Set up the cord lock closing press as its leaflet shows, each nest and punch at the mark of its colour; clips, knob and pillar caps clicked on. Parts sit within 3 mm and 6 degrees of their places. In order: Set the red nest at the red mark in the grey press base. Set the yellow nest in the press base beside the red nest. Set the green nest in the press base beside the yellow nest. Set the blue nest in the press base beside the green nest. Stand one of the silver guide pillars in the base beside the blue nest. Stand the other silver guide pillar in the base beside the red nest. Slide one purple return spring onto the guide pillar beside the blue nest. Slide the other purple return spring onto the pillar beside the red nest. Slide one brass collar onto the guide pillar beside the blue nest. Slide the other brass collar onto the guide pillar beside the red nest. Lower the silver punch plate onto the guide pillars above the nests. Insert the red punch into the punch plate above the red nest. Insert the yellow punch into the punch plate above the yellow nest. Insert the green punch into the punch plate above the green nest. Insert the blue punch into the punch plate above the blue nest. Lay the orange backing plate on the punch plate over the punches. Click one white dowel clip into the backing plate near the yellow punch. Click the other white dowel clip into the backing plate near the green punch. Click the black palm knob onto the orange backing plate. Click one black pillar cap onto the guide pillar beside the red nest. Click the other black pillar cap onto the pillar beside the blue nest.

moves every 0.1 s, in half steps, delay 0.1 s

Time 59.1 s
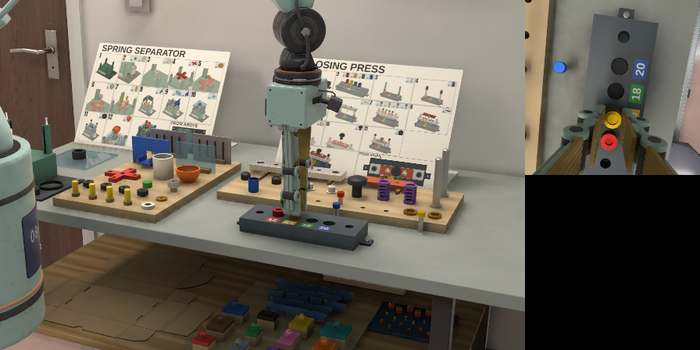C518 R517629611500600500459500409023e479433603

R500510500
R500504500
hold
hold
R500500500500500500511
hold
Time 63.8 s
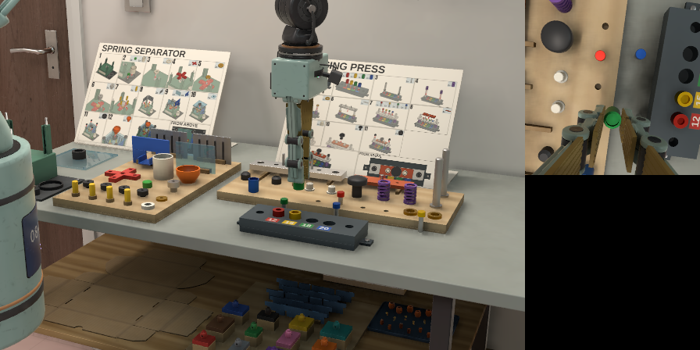C518 R521619634500600501460501409023e471428614

R518498392
R517508402
R514520421
R510526445
R506526471
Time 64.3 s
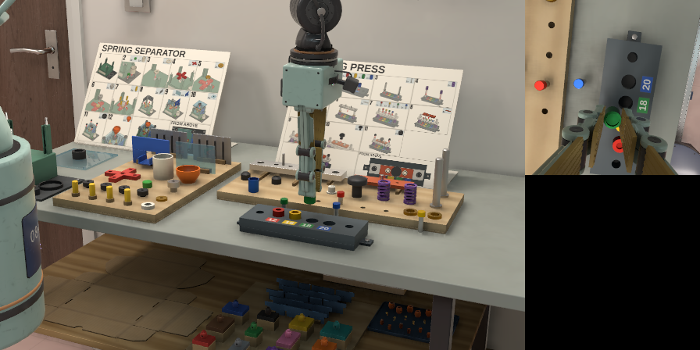C518 R525620610500600502459502409023e476430599

R501520490
hold
R500502500
hold
hold
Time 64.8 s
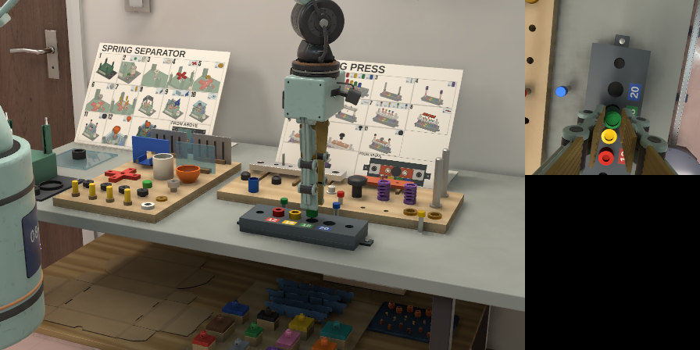C518 R525624607500600500460500409023e478431599

R500506500
R500512500
R500516500
R500516500
R500518500
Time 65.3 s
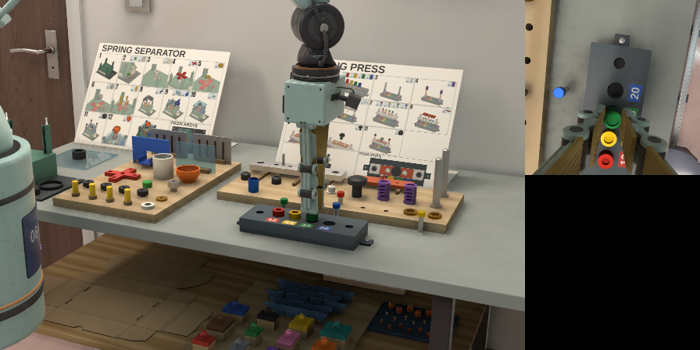C518 R525627607500600500459500409023e480433600

R500518500
R500516500
R500514500
R500510500
hold
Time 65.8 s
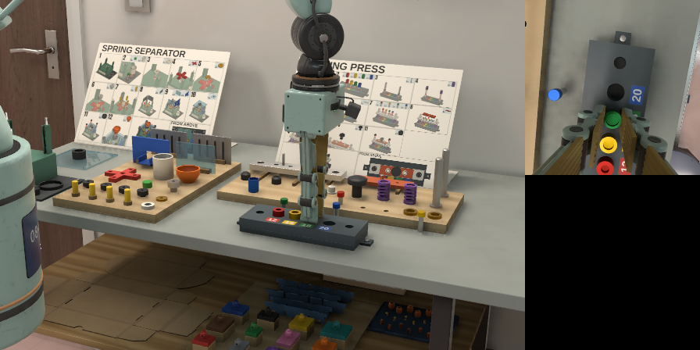C518 R525631607500600500459500409023e482436600

hold
R500500500500500500511
hold
hold
hold
R500498500
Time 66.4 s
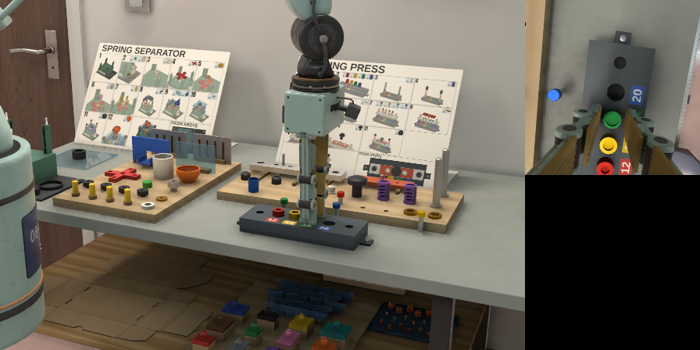C518 R525631607500600500459500409034e482436600

R498486502
R494470506
R484456529
R470454554500500500503
R456462576
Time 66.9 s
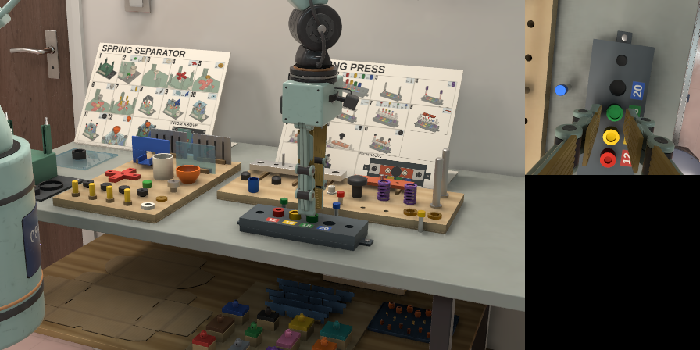C518 R523624611500600500459500409034e475430603

R450472584
R448480588
R447486590
R447492590
R449498592
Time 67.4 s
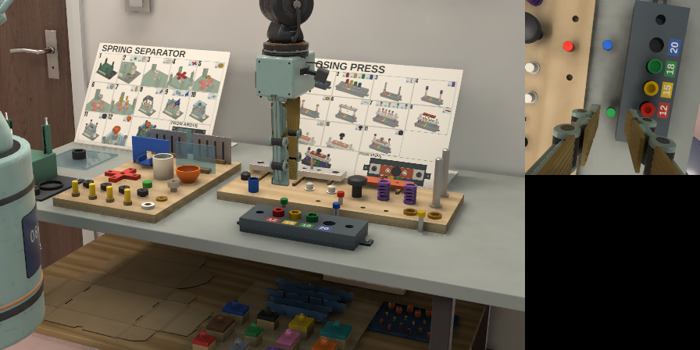C518 R510617634501600499459500409037e464424620

R449504588
R450508584
R457516571
R468520555
R482524533
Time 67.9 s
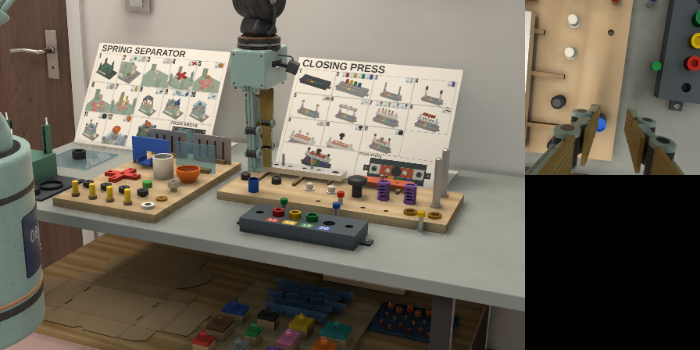C518 R497619655501600498459499409037e458426635

R491522517
R496514506
hold
hold
hold
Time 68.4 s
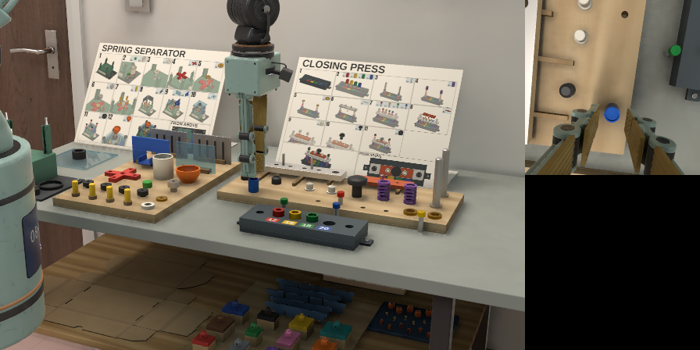C518 R495623658500600500459500409037e460428637

R502508500
R502518500
R502524500
R500522500
R498518500
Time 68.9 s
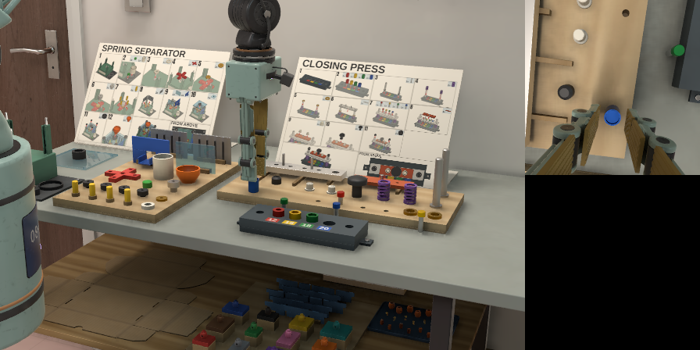C518 R496627658500600500459500409037e463431638

R498512500
R500504500
hold
R500500500500500500477
R500500500
hold
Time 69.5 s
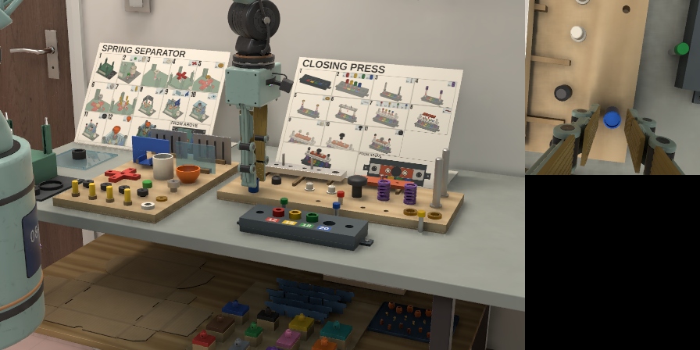C518 R495629658500600500459500409037e464432639

hold
hold
hold
R500498500
R504486496
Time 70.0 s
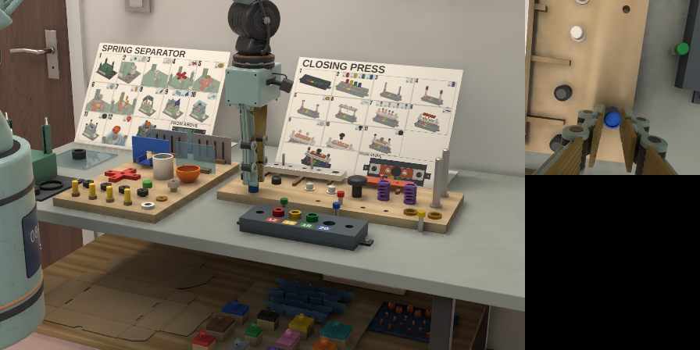C518 R496629658500600500459500409023e464432639

R511472485
R527462460
R545462434
R558470417
R561478411
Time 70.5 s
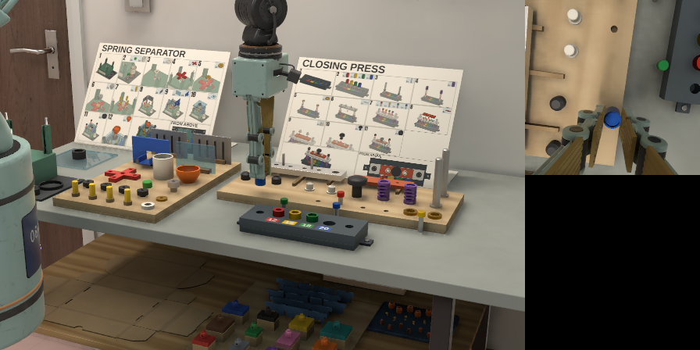C518 R503621648500600501460501409023e464426626

R561486409
R563490407
R563496409
R563502409
R561506409
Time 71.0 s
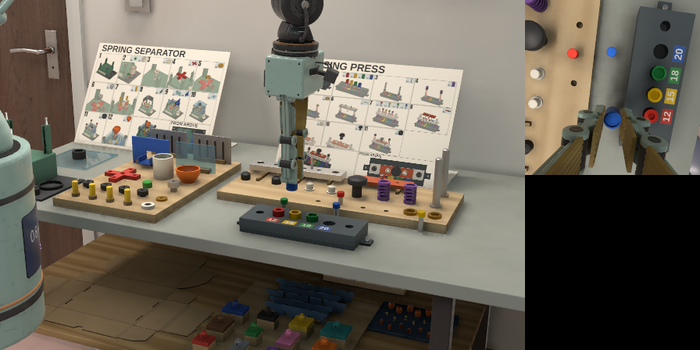C518 R519618624499600502459501409023e471427608

R559510411
R551516426
R542522441
R525526462
R513522481
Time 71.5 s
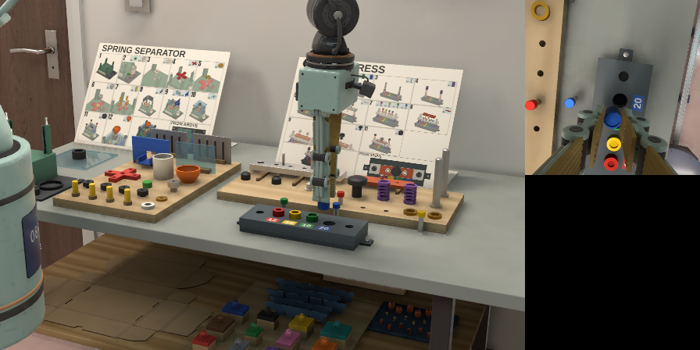C518 R532621605499600501459501409023e480433596

R504514496
hold
hold
hold
R500506500
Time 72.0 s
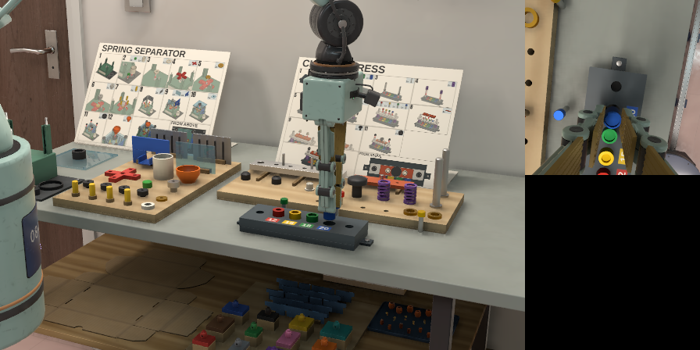C518 R533624604500600500460500409023e480434596

R500512500
R502516500
R500516500
R500516500
R500518500
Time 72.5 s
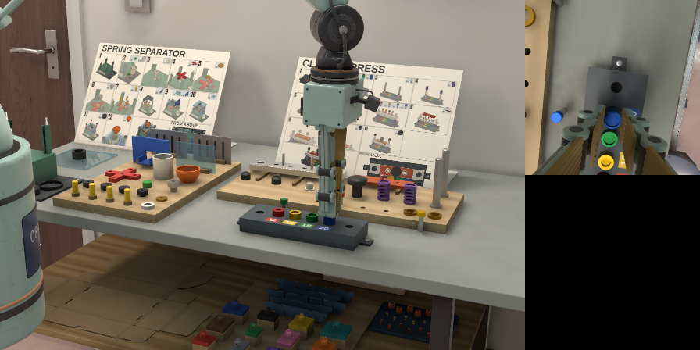C518 R533627604500600500459500409023e483436597

R500518500
R500516500
R500510500
hold
hold
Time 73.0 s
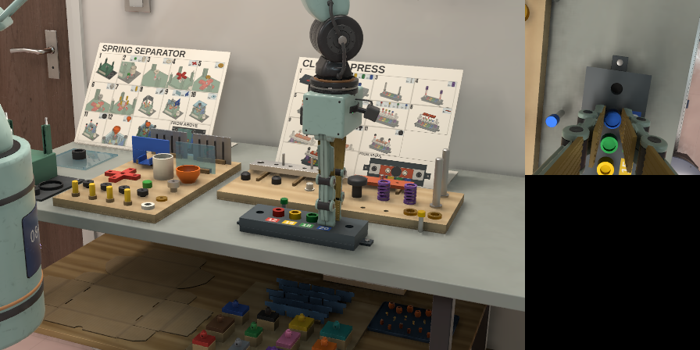C518 R533631604500600500459500409023e485438597

R500500500500500500511
hold
hold
hold
hold
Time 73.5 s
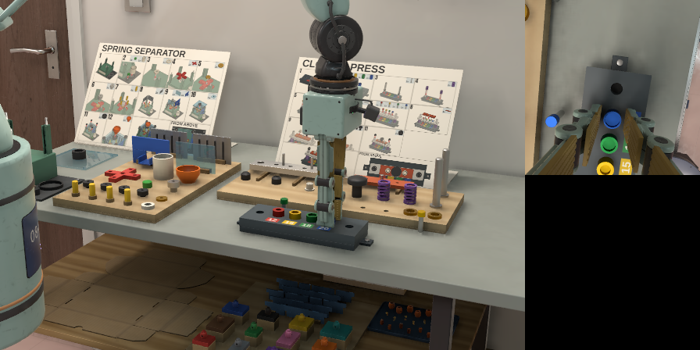C518 R533631604500600500459500409034e485438597

hold
R500492500
R502478500
R515460507
R536446519
R559442532
R573444539
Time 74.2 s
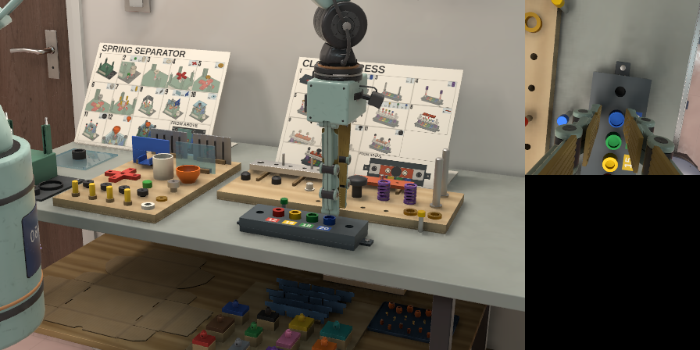C518 R538621606500600500459500409034e480434598

R581452542500500500494
R584458544
R586460546
R588462546
R588466548
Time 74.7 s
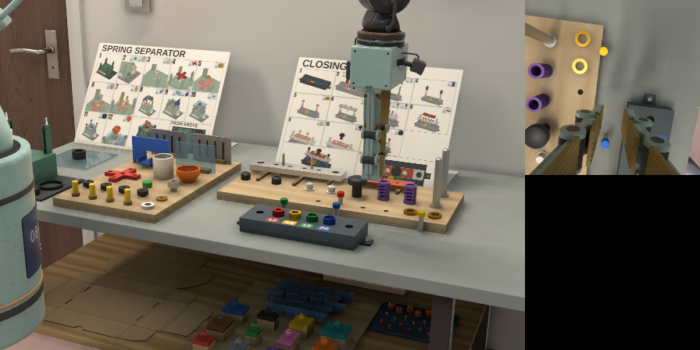C518 R560609617499600500459499409028e483437603

R588472548
R590476547
R588480546
R581488542
R567498537
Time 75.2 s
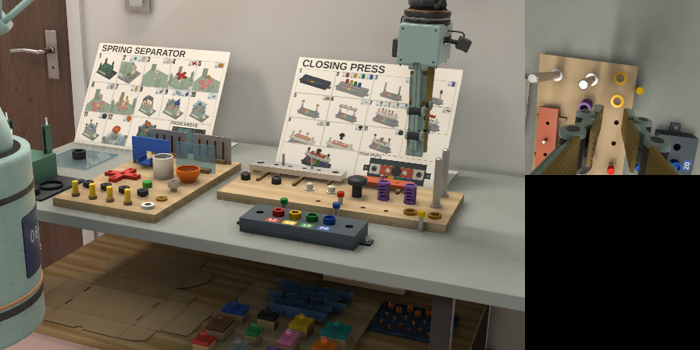C518 R583601629498600499459499409028e492449609

R548508526
R529516516
R514516505
hold
R500502500
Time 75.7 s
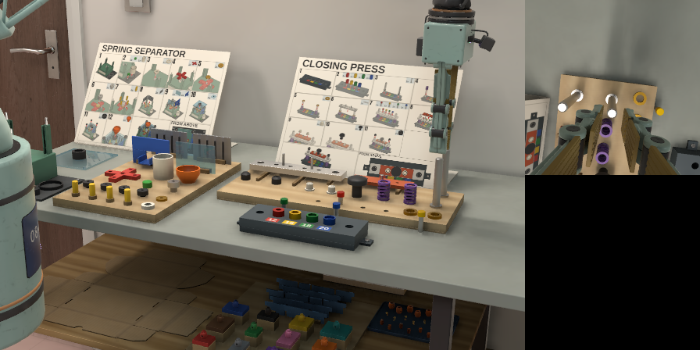C518 R592603634499600500459499409028e496455611

hold
hold
R500512500
R500524500
R500538500
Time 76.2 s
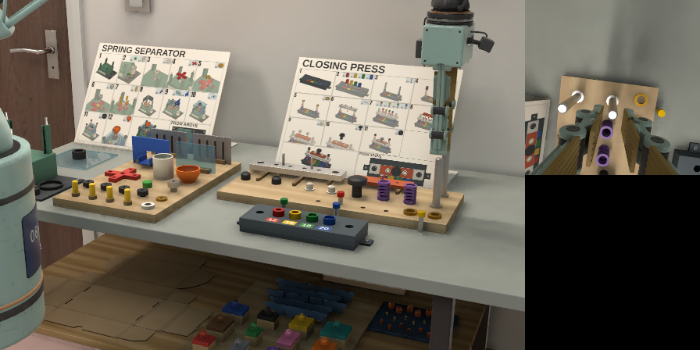C518 R592605634500600500459500409028e496455612

R500542500
R500540500
R500534500
R500522500
R500514500
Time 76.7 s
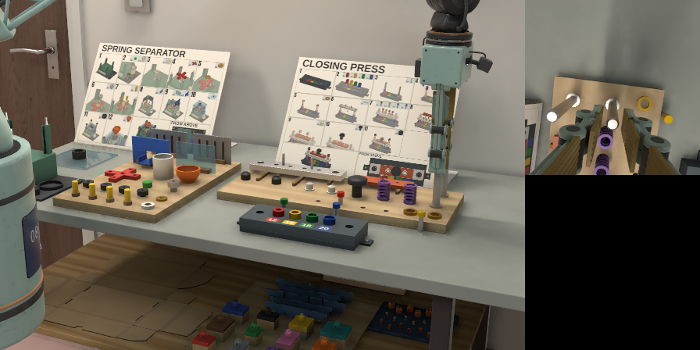C518 R592614634500600500459500409028e500460612

R500508500
hold
R500500500500500500480
hold
hold
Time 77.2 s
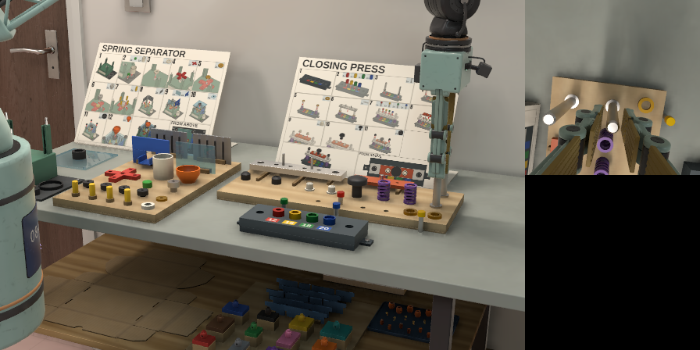C518 R592616634500600500459500409028e500461612

hold
hold
hold
R500498500
R500486500
R500466500
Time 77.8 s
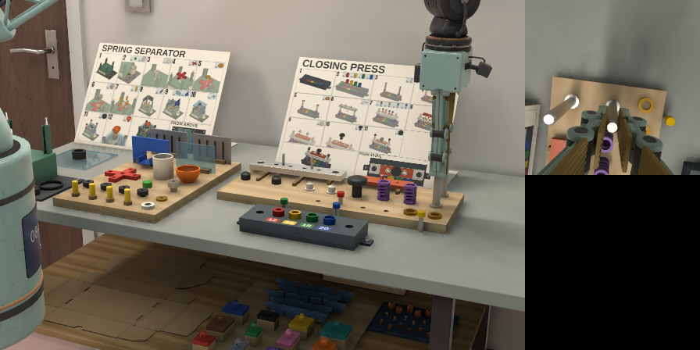C518 R592616634500600500459500409015e500460612

R498440498
R492426495
R468432476
R441450458
R422470446
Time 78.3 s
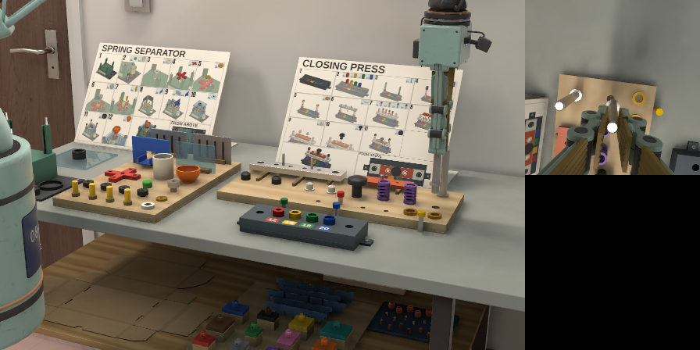C518 R588601631501600500459500409015e491447608

R415480442
R415494440
R413500438
R413506438
R413508438
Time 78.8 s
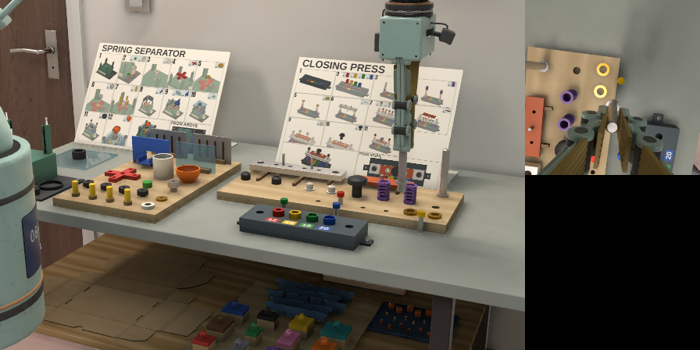C518 R565598616502600501459502409015e478431599

R417514440
R422520446
R436526455
R451526466
R470526480
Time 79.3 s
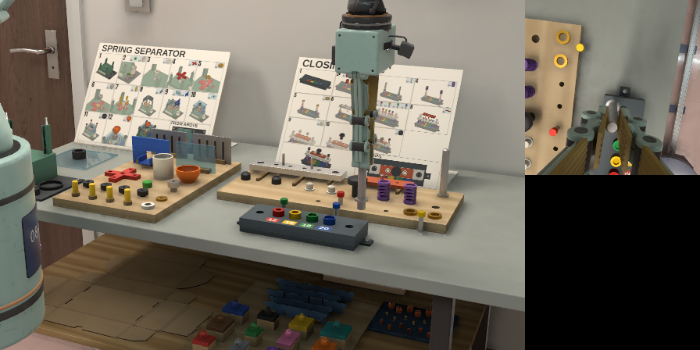C518 R546603602502600501459501409015e472425592

R485520489
R496512496
hold
hold
R500504500
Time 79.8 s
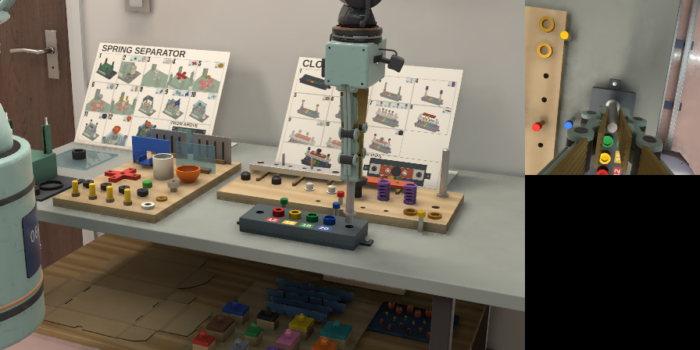C518 R543607599500600500459500409015e474427592

R500512500
R500516500
R500514500
R500514500
R500516500
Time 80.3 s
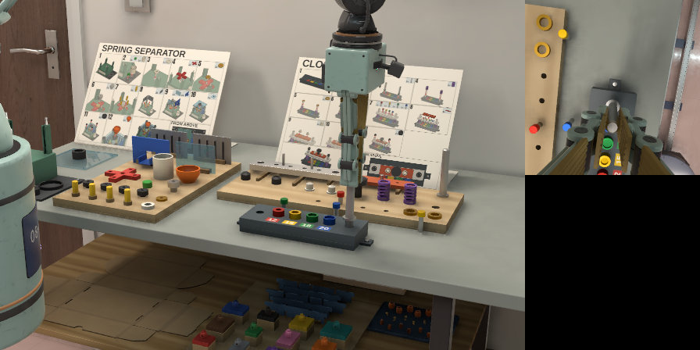C518 R543610600500600500459500409015e476429592

R502516500
R500514500
R500508500
hold
hold
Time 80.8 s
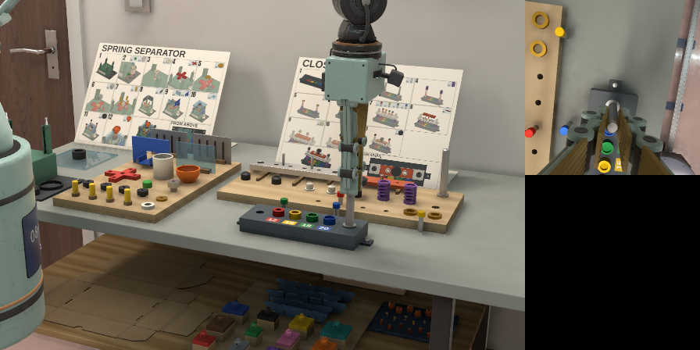C518 R543614599500600500459500409015e478431593

R500502500500500500511
hold
hold
hold
hold
hold
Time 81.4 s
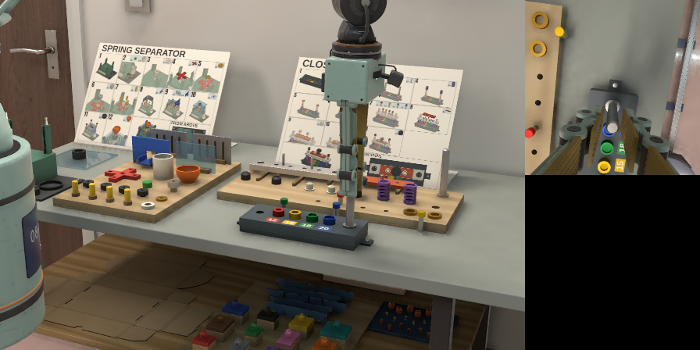C518 R543614599500600500459500409026e478431593

R500490500
R500474500
R500452502
R502434504
R519430519
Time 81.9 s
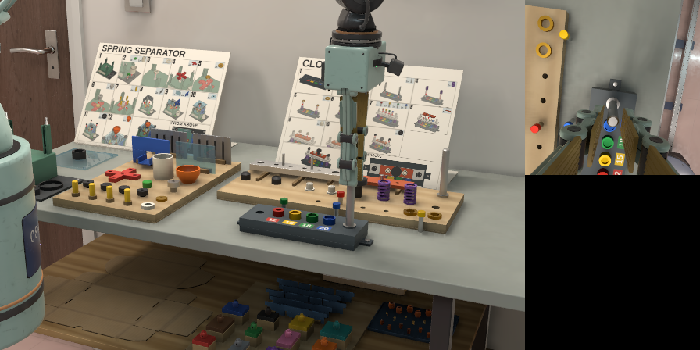C518 R543605600501600500459500409026e472426592

R545444543
R569466563
R580482572
R582490576500500500503
R582496578500500500503
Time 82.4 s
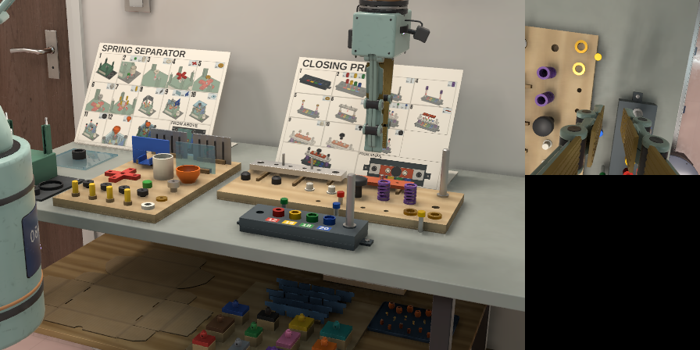C518 R560595615499600499459499409026e476430600

R582500576502500498503
R584504576
R584508576
R584510578
R582514576
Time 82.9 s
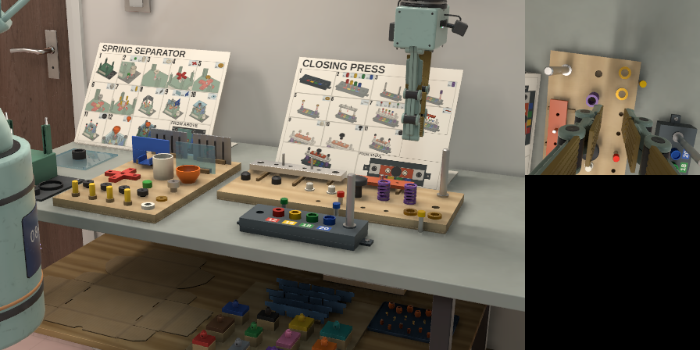C518 R581595635498600499459498409029e488445611

R580520572
R571524567
R558528554
R541528539
R526528524
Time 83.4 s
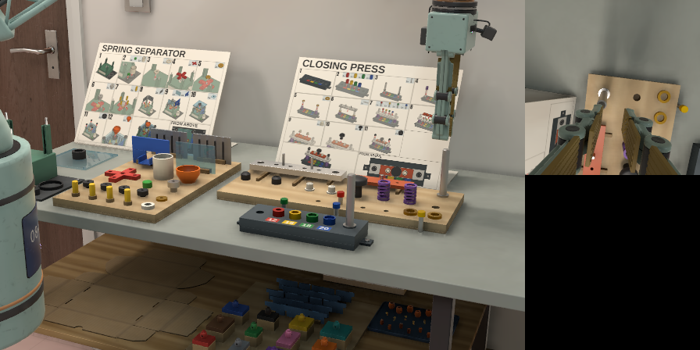C518 R598601650498600499459498409029e499462620

R513520511
hold
hold
hold
R500514500
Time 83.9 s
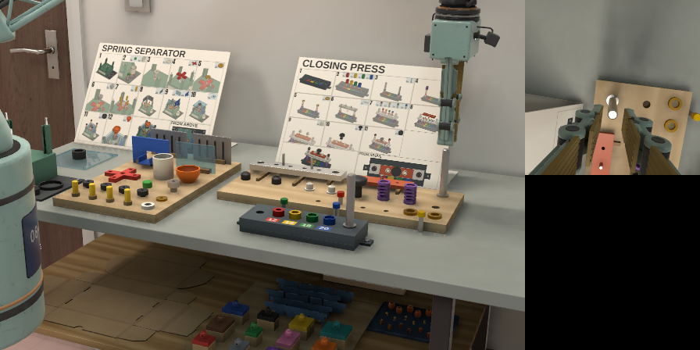C518 R600603651500600500459500409029e500464621

R500526500
R500538500
R500542500
R500540500
R502534500
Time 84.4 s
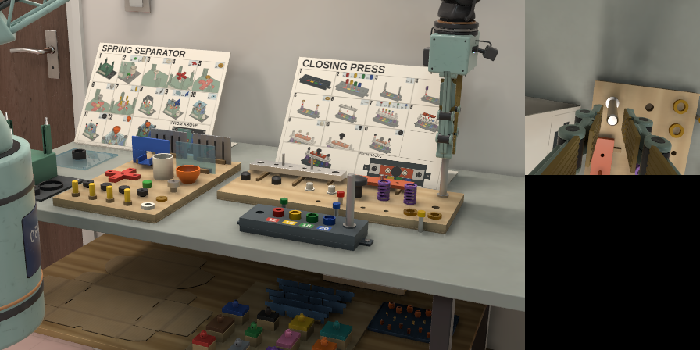C518 R599613651500600500459500409029e502468622

R502520500
R500514500
R498508500
hold
hold
